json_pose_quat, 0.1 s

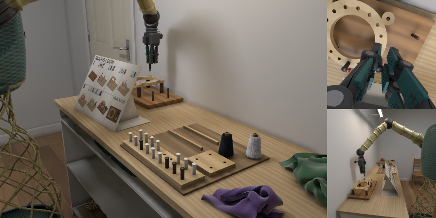R 833 -40 223, -1 0 -100, -3 -100 0, 13. Base. Camera -97 -1460 521, 55 77 -33, 81 -58 -1
{"arm": {"position": [0.833, -0.040, 0.223], "rotation": [0.000, 1.000, -0.013, -0.005], "gripper": 0.013}, "base": [0.000, 0.000, 0.000]}

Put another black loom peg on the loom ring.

{"arm": {"position": [0.834, -0.039, 0.204], "rotation": [-0.002, 1.000, -0.013, -0.001], "gripper": 0.007}}
